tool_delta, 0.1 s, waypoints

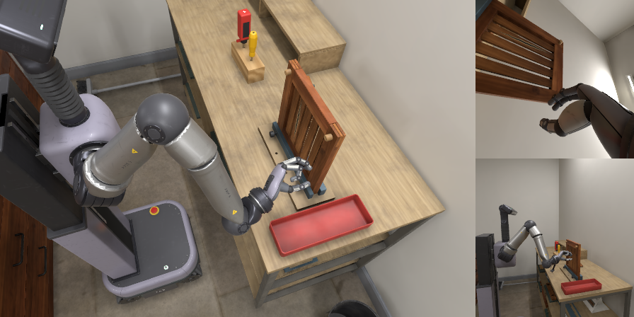R 171 648 372, 98 17 12, 0 -57 82, 26, tips 12 20 104, 20 59 106, 5 58 106, -8 34 56. Base. Camera 877, 1 84 55, 100 -1 0

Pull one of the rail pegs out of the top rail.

R508535504496510551500t500500500i500500500r499500500 B501499500
